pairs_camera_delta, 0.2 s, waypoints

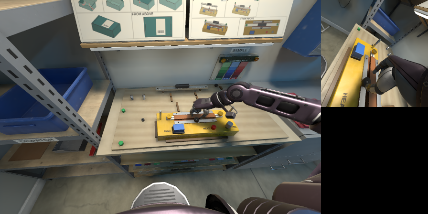R 176 45 520, 0 66 76, -93 -27 23, 19, tips 13 17 105, 13 62 106, 6 37 63, -8 34 56, -18 33 50. Base. Camera 545, 0 -66 -75

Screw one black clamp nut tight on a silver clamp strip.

position x=+1 y=+1 z=+0 rotation rx=+0.0 ry=+0.1 rz=+0.1 grip=+1 thumb thumb_x=+0 thumb_y=+0 thumb_z=+0 index index_x=+1 index_y=+0 index_z=+0 middle middle_x=+0 middle_y=+0 middle_z=+0 ring ring_x=+0 ring_y=+0 ring_z=+0 little little_x=+0 little_y=+0 little_z=+0 | base forward=+0 left=+0 turn_left=+0.0
